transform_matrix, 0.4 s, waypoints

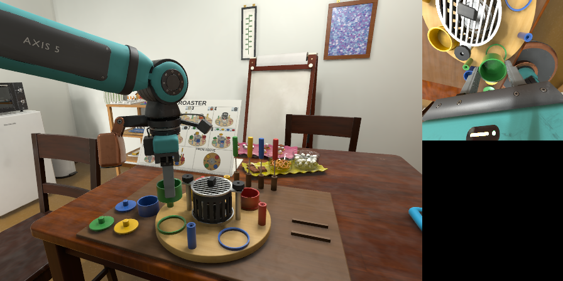R 426 -168 127, 0 0 -100, -81 -59 0, 55. Camera 36 -459 359, 87 41 -27, 42 -91 -3
matrix: 0.587 -0.810 0.003 0.426 -0.810 -0.587 0.003 -0.168 0.000 -0.005 -1.000 0.127; gripper: 0.055

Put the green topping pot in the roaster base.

matrix: 0.614 -0.789 0.000 0.417 -0.789 -0.614 0.002 -0.173 -0.002 -0.001 -1.000 0.062; gripper: 0.049
